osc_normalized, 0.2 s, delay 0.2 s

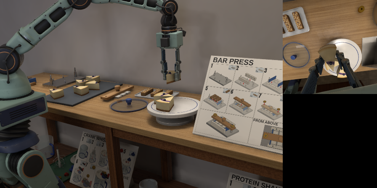R 506 -427 165, -1 0 -100, 11 -99 0, 42. Base. Camera -711 -1234 538, 75 60 -29, 61 -79 -8

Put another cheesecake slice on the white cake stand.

[-0.016, -0.058, -0.066, -0.002, -0.002, -0.049, 0.40, 0.000, 0.000, 0.000]
